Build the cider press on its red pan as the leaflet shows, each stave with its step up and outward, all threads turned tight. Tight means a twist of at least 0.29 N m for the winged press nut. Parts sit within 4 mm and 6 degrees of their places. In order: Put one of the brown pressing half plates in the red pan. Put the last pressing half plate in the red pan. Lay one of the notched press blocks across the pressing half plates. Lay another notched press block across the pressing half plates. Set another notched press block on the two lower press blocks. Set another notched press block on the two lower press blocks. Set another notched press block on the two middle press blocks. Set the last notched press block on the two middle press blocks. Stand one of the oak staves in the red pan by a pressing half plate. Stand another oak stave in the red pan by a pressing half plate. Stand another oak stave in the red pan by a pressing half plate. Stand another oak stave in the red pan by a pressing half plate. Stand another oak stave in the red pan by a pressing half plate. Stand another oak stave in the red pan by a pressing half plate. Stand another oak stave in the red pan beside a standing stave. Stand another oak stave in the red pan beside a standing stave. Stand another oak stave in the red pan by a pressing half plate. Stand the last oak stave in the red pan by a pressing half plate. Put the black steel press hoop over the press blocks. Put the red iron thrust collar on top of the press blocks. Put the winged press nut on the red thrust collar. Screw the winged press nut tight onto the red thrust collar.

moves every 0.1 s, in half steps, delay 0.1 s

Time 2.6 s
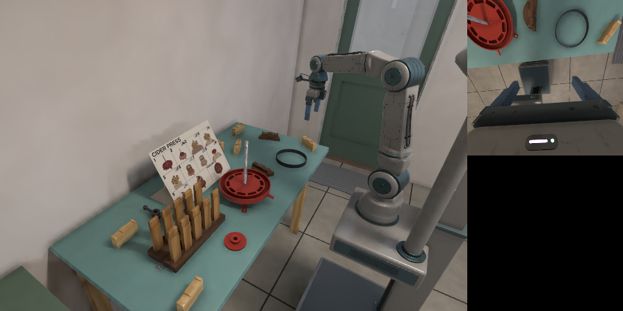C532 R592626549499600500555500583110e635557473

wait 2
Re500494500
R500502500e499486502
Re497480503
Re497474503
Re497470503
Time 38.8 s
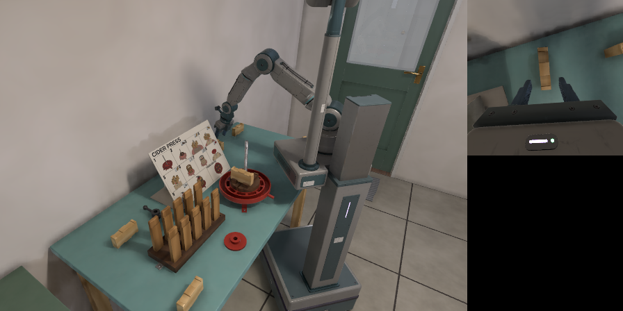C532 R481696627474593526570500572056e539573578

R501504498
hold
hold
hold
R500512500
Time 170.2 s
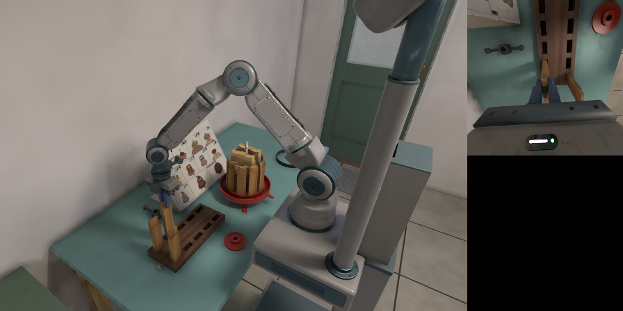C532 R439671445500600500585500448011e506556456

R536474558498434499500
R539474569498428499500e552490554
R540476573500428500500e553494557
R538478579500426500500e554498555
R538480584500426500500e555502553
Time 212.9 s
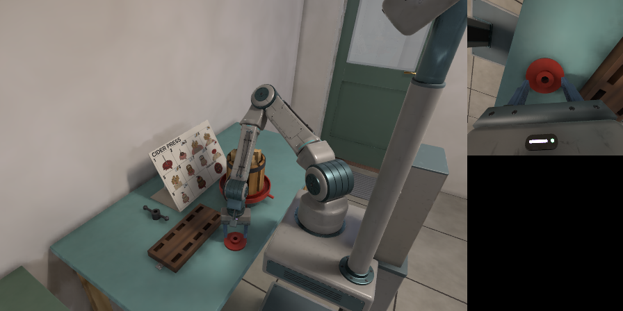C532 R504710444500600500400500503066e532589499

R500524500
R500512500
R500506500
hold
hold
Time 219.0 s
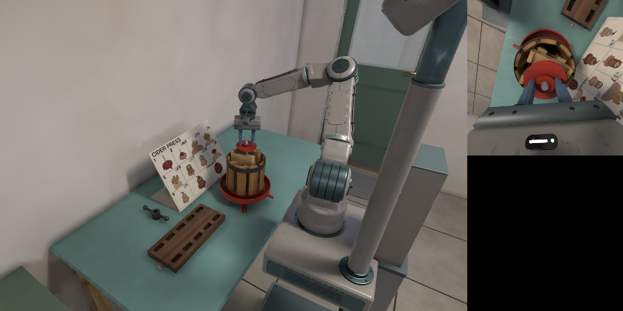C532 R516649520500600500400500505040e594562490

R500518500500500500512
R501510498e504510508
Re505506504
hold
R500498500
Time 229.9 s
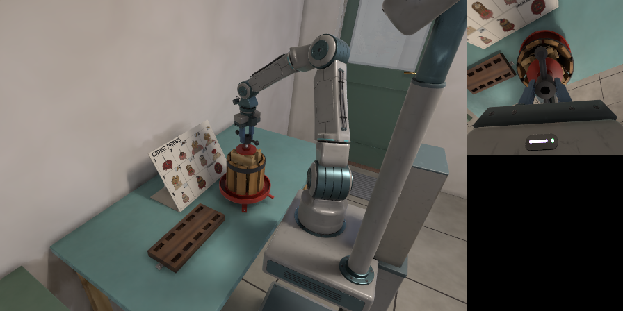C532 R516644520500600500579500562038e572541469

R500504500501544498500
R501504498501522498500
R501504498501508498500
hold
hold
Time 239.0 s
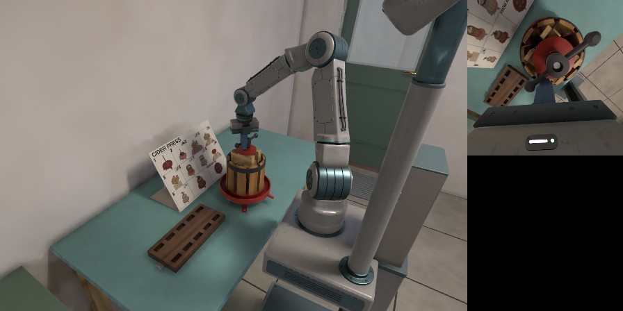C532 R510647510500600500598500522000e567539465

R485502581e494540557
R514502582e510534547
R545502569e525518527
R566500548e535502509
R581500517e542488486
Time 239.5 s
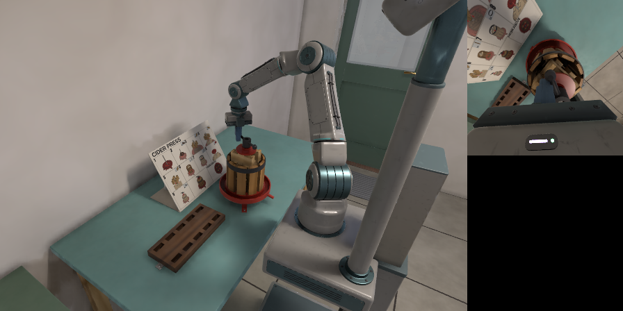C532 R508647529500600500598500522000e566547478

R583500489e542476467
R571500455
R549498432
R517500419
R488500419
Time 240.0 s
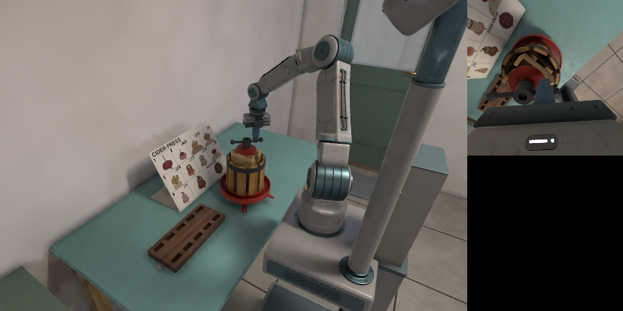C532 R527647523500600500598500522000e576540468

R455500431
R432502449
R420502481e471512524
R420502508e472524543
R445502522
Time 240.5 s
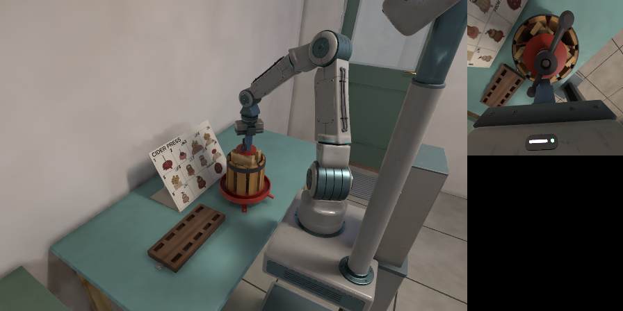C532 R515648508500600500598500522000e569538463

R471500524
R484500524
R486500525
R488500525
R492500525
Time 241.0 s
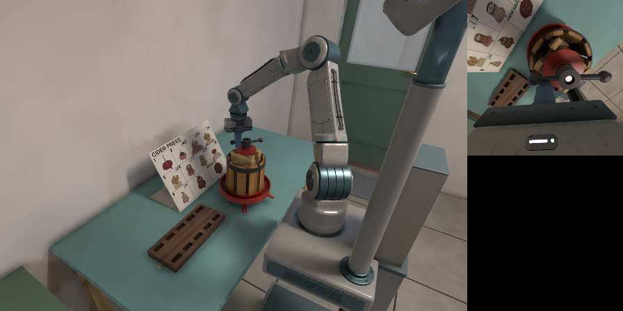C532 R506648515500600500598500522000e565542471

R494500525
R495500528
R499500531
R500500534
R499500529
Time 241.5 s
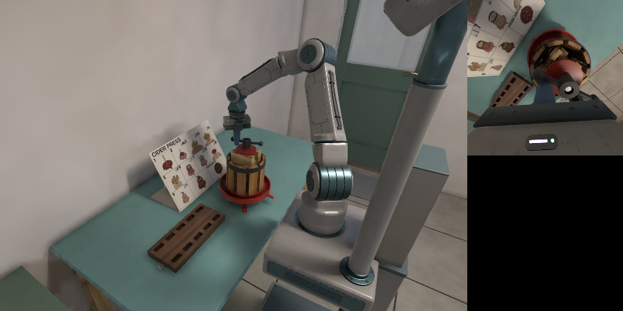C532 R505648520501600499598500522000e564545475

hold
R498500525
hold
R497500522
R496500511
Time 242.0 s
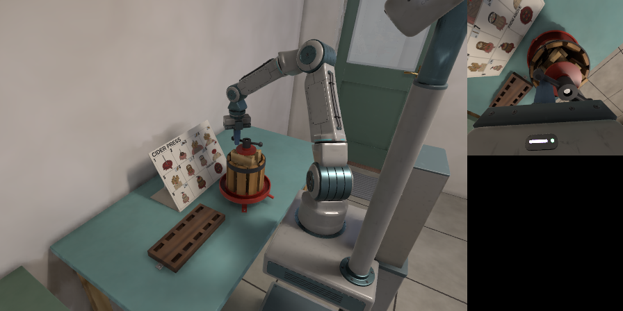C532 R505648520501600498598500522000e564546476

R494498500
R494484494504500501500
R494462492
R498434493e514478471
R499416496500500500540
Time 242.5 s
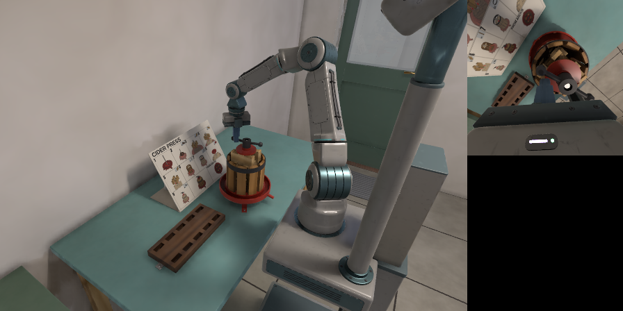C532 R504643519500600500598500521000e565543472

R498410499500500500540
R498416499500498500540
R500436500500498500540
R502458501
R501482503
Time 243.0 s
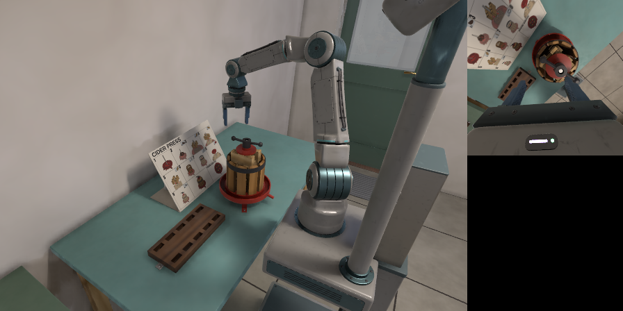C532 R504622519500600500597500522080e567538463

hold
R500500500
hold
hold
hold
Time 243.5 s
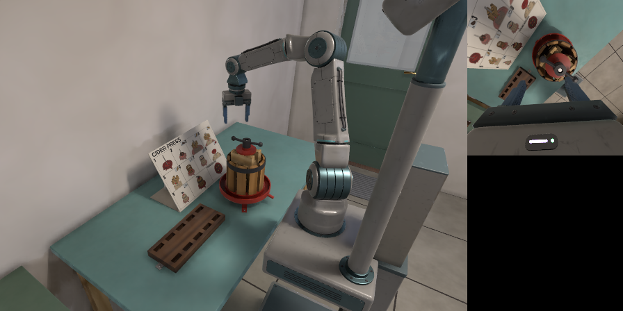C532 R504620519500600500597500522080e567537463

hold
hold
hold
hold
hold
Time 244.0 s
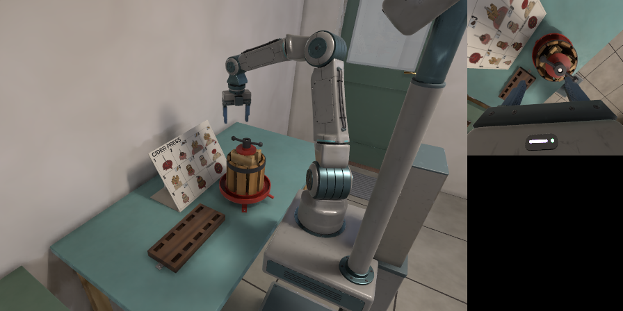C532 R504620519500600500597500522080e567537463

done
